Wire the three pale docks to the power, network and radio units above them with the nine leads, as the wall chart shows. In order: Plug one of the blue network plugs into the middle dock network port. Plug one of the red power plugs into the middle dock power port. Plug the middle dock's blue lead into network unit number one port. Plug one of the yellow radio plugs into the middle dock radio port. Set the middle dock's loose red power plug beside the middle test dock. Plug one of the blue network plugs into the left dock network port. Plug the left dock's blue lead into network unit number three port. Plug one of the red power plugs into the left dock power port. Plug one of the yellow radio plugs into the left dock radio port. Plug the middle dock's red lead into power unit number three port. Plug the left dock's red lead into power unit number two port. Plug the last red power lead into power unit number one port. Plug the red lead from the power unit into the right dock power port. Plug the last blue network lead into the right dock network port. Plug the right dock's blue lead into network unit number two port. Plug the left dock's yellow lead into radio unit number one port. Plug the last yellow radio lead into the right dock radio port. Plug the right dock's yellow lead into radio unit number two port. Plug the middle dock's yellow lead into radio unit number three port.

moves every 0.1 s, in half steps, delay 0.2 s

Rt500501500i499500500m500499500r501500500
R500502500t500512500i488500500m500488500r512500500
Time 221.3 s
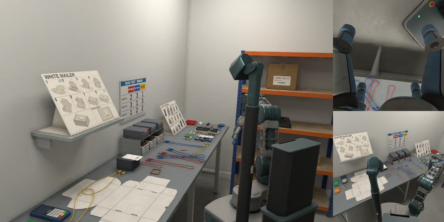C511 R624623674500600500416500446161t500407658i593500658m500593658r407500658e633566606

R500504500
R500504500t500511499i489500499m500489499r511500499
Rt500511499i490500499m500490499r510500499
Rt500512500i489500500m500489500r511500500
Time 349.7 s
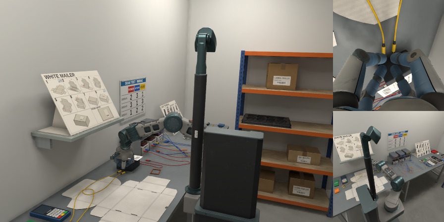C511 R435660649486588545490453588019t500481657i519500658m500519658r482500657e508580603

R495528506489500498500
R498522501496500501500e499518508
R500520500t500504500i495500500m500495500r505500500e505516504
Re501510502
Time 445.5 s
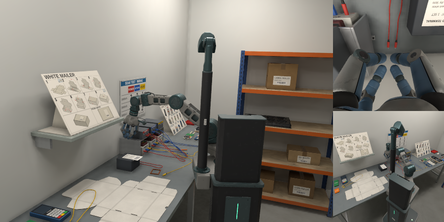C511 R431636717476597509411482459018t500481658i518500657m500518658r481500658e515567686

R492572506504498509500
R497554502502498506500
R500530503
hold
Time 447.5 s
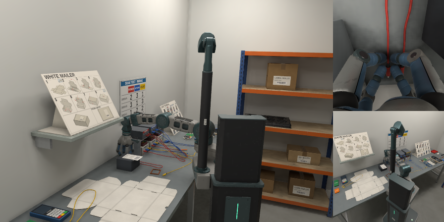C511 R427672718492600503407494465018t500482658i518500657m500518658r481500658e497597686

R500506500t500499500
hold
hold
R500500500
R500496500t500504501i496500501m500494500r506500500
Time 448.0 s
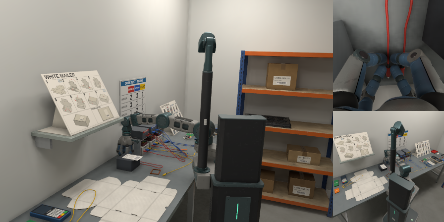C511 R427672718492600504407494465018t500482657i518500657m500518658r481500658e497597686

Rt500504500i496500500
R500496500t500506500i495500500m500494500r506500500
Rt500506500i494500500m500494500r506500500
Rt500505500i495500500m500494500r506500500
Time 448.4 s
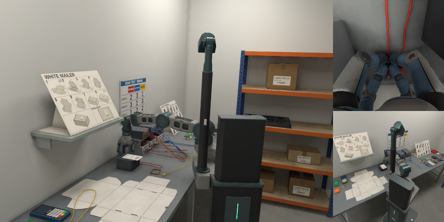C511 R427672718492600504407494465010t500485658i515500658m500514658r486500658e497597686

Rt500506499i494500499m500494499r507500499
Rt500504499m500496499r505500499
Rt500517490i476500485m500476484r524500484
Rt500523485i467500477m500467476r533500476
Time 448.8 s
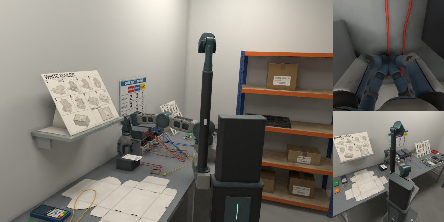C511 R427672718492600504407494465002t500489659i512500659m500510659r489500659e497596686

Rt500532476i455500460m500454459r546500459
Rt500537469i450500448m500449446r552500446
hold
hold
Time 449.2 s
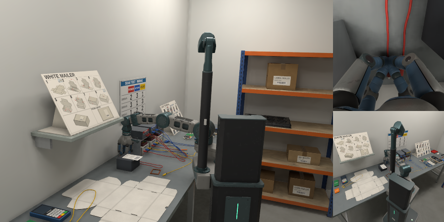C511 R427672718492600504407494465000t500492657i509500658m500508658r491500658e497596686

R502486499
R504470499
R504464499
R504468499
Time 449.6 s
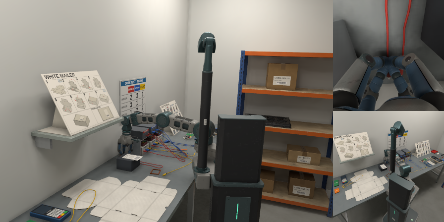C511 R427670718492600504407494465000t500492657i509500657m500508658r491500658e497596686

R502480499
hold
hold
hold
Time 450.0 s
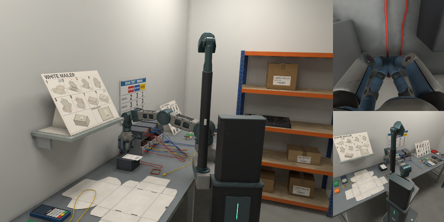C511 R428664718492600504407494465000t500492657i509500657m500508658r491500658e498591686

R515486494
R534472489499500498500
R557462484498500497500e547430511
R573462478497498495500
R586466473497498495500
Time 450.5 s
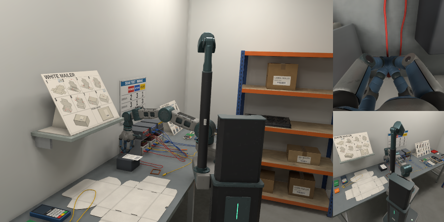C511 R431662716493600504407494465000t500492657i509500657m500508658r491500658e502585687

R597468471498500494500
R599470470497500492500r550500447
R598470475494498492500
R593462493494498492500
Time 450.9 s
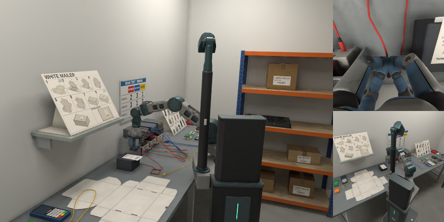C511 R448655711495600503407497464000t500492657i509500657m500508658r491500658e516568687

R585454516496498491500
R564448545496500491500
R541446572496500491500
R522448583
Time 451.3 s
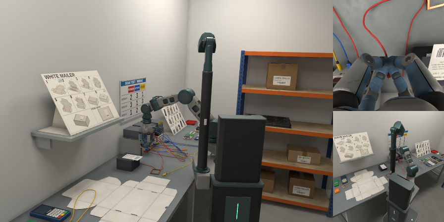C511 R468647710500600500407500463000t500492657i509500657m500508658r491500658e532556687

R512454580498498494500
R502470565498498494500
R493490549
R485510530
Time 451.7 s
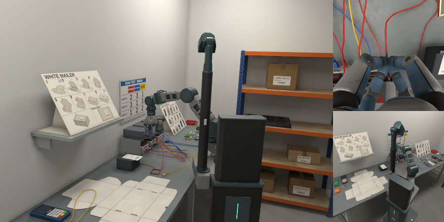C511 R474636725504600498407504463000t500492657i509500657m500508658r491500658e534556694

R484518516
R489514505
R496506501500500500500
hold
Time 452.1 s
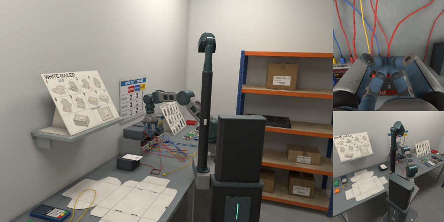C511 R472636733506600497407505462000t500492657i509500657m500508658r491500658e529561697

hold
R497504502
R492506503500498500500
R491504504
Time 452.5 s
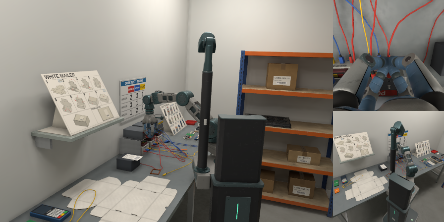C511 R472637733506600497407505462000t500492657i509500657m500508658r491500658e529562697

R492502503
R494498502
R494496502
hold
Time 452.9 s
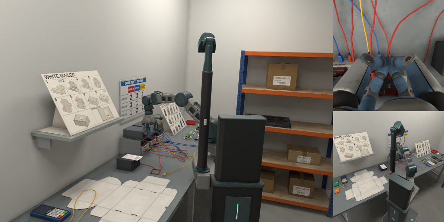C511 R470638733506600497408505462000t500492657i509500657m500508658r491500658e527564698

hold
hold
hold
R494498502502500503500
R492496503503500508500
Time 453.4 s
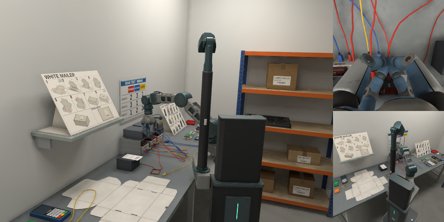C511 R470638734507600497408505462000t500492657i509500657m500508658r491500658e526564698

R488494504504500509500
R485494503505500511500
R482494503506500513500
R482492505505500514500
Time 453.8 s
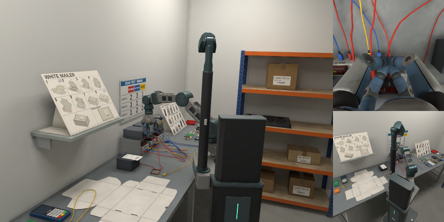C511 R469638734504600498408503462000t500492657i509500657m500508658r491500658e527563698

R480492507504498512500
hold
hold
hold
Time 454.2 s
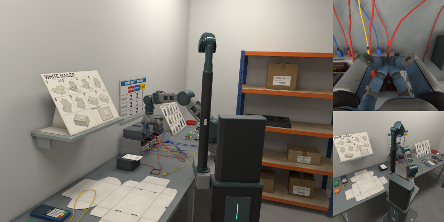C511 R468638734499600500408499462000t500492657i509500657m500508658r491500658e530561698

hold
R497496500503500505500
R506498498
R508498497
hold
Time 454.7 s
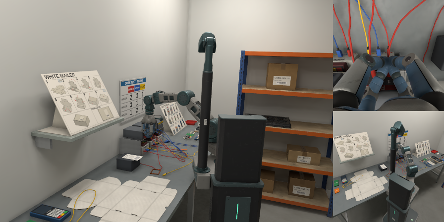C511 R468638734498600501408499462000t500492657i509500657m500508658r491500658e530561697

hold
R506496498t500535471i451500450m500451448r550500448
Rt500526480i461500465m500461464r540500464
Rt500506494i486500489m500486488r515500488
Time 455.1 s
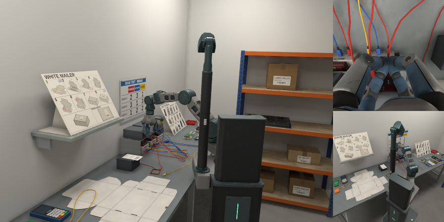C511 R468638734497600502408498461000t500492657i509500657m500508658r491500658e532560697

Rt500491500i506500499m500508499r493500499
Rt500490501i509500500m500511500r490500500
Rm500509501
Rm500505501
